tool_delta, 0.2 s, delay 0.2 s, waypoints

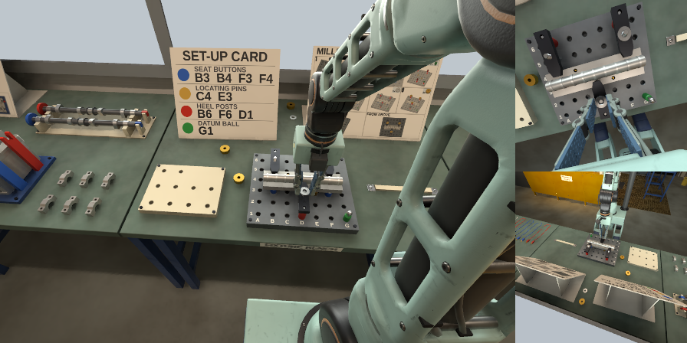R 125 516 368, 0 100 1, 100 0 -7, 25. Base. Camera 624, 0 77 63, 100 0 0

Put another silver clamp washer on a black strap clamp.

R500500510498501500492 B500500500
